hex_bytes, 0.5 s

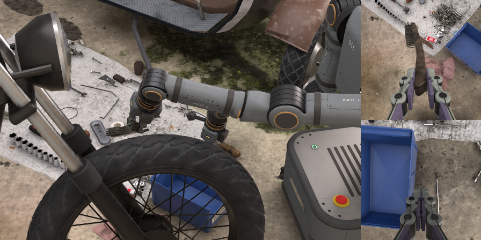R 71 1415 1445, -19 98 6, 52 5 85, 0. L -134 1108 1252, -29 89 36, 96 26 14, 16. Camera 1576, -1 66 75, 100 1 0

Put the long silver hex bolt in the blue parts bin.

6559F48DB7CF78277DD797FF800800800800800FF5
